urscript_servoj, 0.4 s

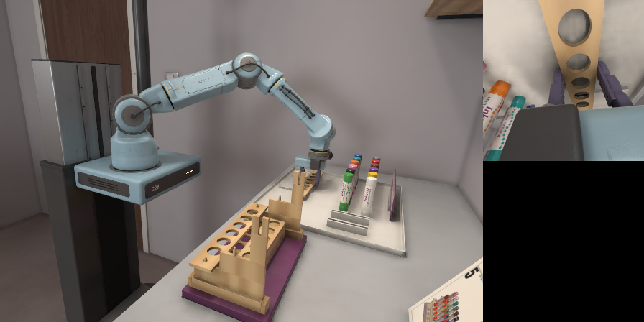R joints -46 65 -33 75 23 59 80, 607 307 24, 1 0 -100, -100 3 -1, 43. Torso joints 590. Base. Camera 773 -691 382, -40 87 -28, 90 43 4
servoj([-0.8099, 1.1290, -0.5676, 1.3116, 0.3959, 1.0371, 1.4043])
rq_move(101)
set_torso([0.590])
set_base([0.000, 0.000, 0.0000])

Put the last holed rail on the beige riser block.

servoj([-0.8079, 0.9977, -0.5778, 1.4814, 0.3848, 0.9977, 1.3433])
rq_move(136)
